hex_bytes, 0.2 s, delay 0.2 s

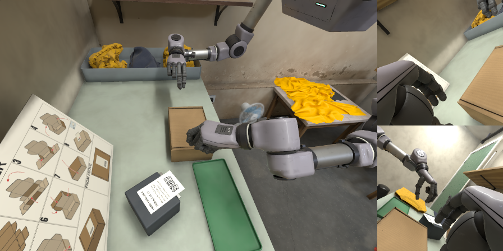R -5 392 635, 6 79 -60, 7 -61 -79, 47, tips 15 15 124, 23 78 125, 5 76 125, -11 40 66, -27 37 60. L 64 411 335, -35 93 11, 85 37 -37, 36, tips 15 -21 124, 23 -71 126, 5 -73 125, -11 -40 66, -27 -38 59. Base. Camera 566, 5 70 71, 100 -7 0

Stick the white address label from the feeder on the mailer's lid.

800800800800800800A5B80281E8007FC7D88008007D78008008008008008008006588B689C9657A4739A8D7F78107FC7FF7E87FC800800800800800800800800800800800800
